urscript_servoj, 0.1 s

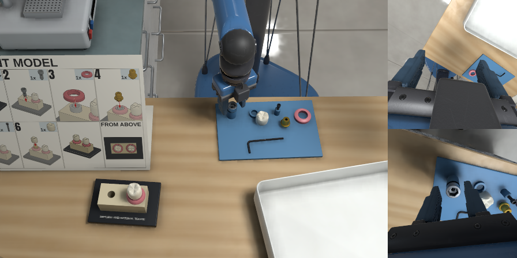R joints 22 -11 114 0 -103 -22, 342 -320 61, 0 1 -100, 0 100 1, 42. L joints -21 48 66 0 -114 21, 638 -2 267, 0 0 -100, 0 -100 0, 94. Torso joints 808. Base. Camera 885 -678 1039, -46 21 -86, 43 90 -1
servoj([0.3827, -0.1970, 1.9948, 0.0057, -1.8019, -0.3810]) # right
rq_move(142) # right
servoj([-0.3726, 0.8333, 1.1546, -0.0008, -1.9881, 0.3718]) # left
rq_move(0) # left
set_torso([0.808])
set_base([0.000, 0.000, 0.0000])

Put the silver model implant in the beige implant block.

servoj([0.3838, -0.2011, 1.9878, 0.0057, -1.7892, -0.3821]) # right
set_base([0.000, 0.000, 0.0002])
